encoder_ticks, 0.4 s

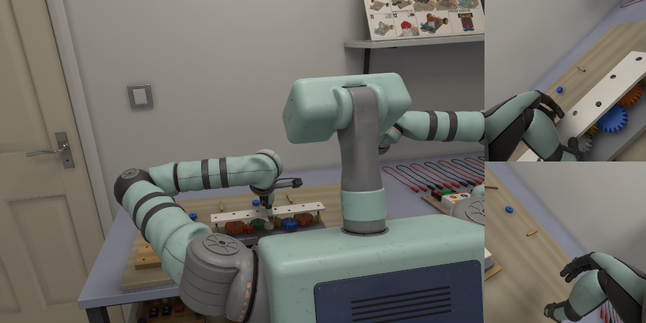R joints 118 85 -75 129 -128 96 -135, 499 -194 989, 0 0 -100, 100 -1 0, 46, tips 13 10 105, 20 69 105, 6 69 106. L joints 103 60 -64 132 102 -112 132, 474 75 926, 0 -8 -100, -100 1 0, 23, tips 13 -14 91, 14 -61 92, 5 -38 53. Torso joints 124. Base. Camera -299 228 1382, 93 -11 -36, -14 -99 -6
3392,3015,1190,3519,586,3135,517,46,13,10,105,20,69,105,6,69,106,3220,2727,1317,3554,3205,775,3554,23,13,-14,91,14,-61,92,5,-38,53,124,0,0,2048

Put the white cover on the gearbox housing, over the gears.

3392,3015,1190,3519,586,3135,517,46,13,11,105,20,69,105,5,69,106,3218,2727,1314,3559,3204,774,3558,8,14,-24,88,16,-50,87,5,-38,53,124,0,0,2048
